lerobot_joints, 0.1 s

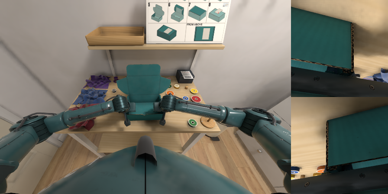R joints 56 33 -82 106 31 -78 74, 493 -98 25, 51 2 -86, -4 100 0, 9. L joints 51 34 -76 108 28 -82 73, 487 112 25, 51 2 -86, -3 100 0, 9. Torso joints 379. Base. Head 0 46. Camera 110 0 528, 70 0 -72, 0 -100 0
{"right_j1.pos": 56.3, "right_j2.pos": 33.0, "right_j3.pos": -81.7, "right_j4.pos": 106.4, "right_j5.pos": 30.7, "right_j6.pos": -77.8, "right_j7.pos": 73.6, "right_grip.pos": 8, "left_j1.pos": 51.0, "left_j2.pos": 33.5, "left_j3.pos": -75.7, "left_j4.pos": 107.9, "left_j5.pos": 27.8, "left_j6.pos": -82.2, "left_j7.pos": 73.4, "left_grip.pos": 8, "t1.pos": 378.6, "forward.pos": 0.0, "left.pos": 0.0, "turn_left.pos": 0.0, "pan.pos": 0.0, "tilt.pos": 45.8}

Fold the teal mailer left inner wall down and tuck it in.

{"right_j1.pos": 56.2, "right_j2.pos": 32.9, "right_j3.pos": -81.8, "right_j4.pos": 106.0, "right_j5.pos": 30.5, "right_j6.pos": -77.4, "right_j7.pos": 73.4, "right_grip.pos": 6, "left_j1.pos": 51.0, "left_j2.pos": 33.5, "left_j3.pos": -75.6, "left_j4.pos": 107.5, "left_j5.pos": 28.2, "left_j6.pos": -81.8, "left_j7.pos": 73.0, "left_grip.pos": 6, "t1.pos": 378.6, "forward.pos": 4.1, "left.pos": 0.0, "turn_left.pos": 0.0, "pan.pos": -0.1, "tilt.pos": 45.8}
